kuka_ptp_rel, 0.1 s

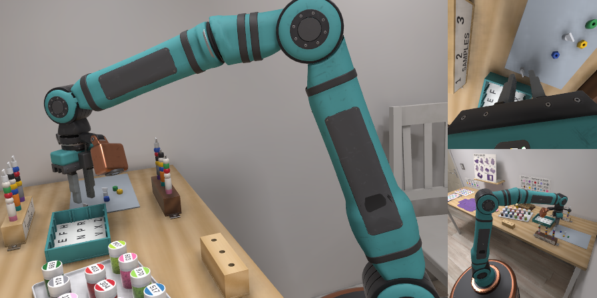R joints 49 14 94 0 72 -157, 536 -553 52, 0 0 -100, -95 -31 0, 27. Base. Camera 796 363 379, -58 -77 -25, -79 62 -6

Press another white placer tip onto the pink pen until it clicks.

PTP_REL {A1 0.03, A2 0.14, A3 0.50, A4 0.00, A5 -0.63, A6 -0.03}
